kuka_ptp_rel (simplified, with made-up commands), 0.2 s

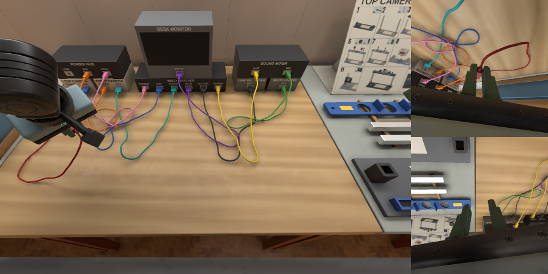R joints 150 76 -93 113 100 -96 24, 463 -388 233, 25 7 -97, -26 97 0, 32. L joints 146 54 -112 131 74 -95 121, 467 302 120, 34 36 -87, -73 68 0, 11. Torso joints 340. Base. Head 0 53. Camera 210 0 432, 60 0 -80, 0 -100 0

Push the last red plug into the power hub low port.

L: PTP_REL {A1 0.00, A2 9.90, A3 -0.41, A4 -3.54, A5 -4.82, A6 7.41, A7 -21.32}
L: GRIP(0.0)
